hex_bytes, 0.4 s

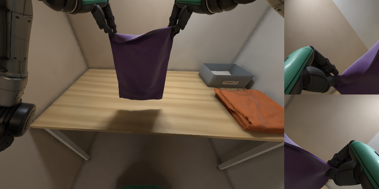R 110 56 419, -19 83 52, -29 -55 78, 0, tips 15 44 124, 23 52 126, 3 49 126, -12 46 122, -27 48 109. L -113 54 421, 19 83 52, -28 56 -78, 0, tips 15 -39 125, 22 -55 127, 3 -49 127, -13 -47 122, -28 -49 109. Base. Head 0 34. Camera 506, 0 66 75, 100 0 0

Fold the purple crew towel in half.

8007FD7FB800800800FFF800800800800800800800800800800800800800800800800800800800800800FFF8008008008008008008008008008008008008008008004E2712783800800
